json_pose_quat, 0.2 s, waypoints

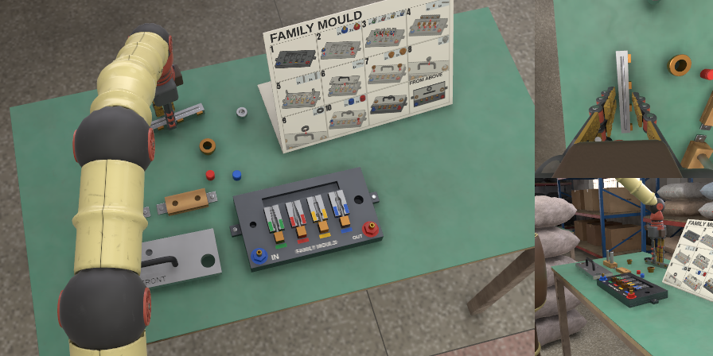R 667 -399 38, 0 0 -100, -98 17 0, 31. Base. Camera -99 -149 1433, 33 -23 -91, -56 -83 1
{"arm": {"position": [0.667, -0.399, 0.038], "rotation": [0.002, -0.643, 0.766, 0.001], "gripper": 0.031}, "base": [0.000, 0.000, 0.000]}

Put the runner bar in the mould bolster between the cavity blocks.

{"arm": {"position": [0.666, -0.399, 0.038], "gripper": 0.010}}
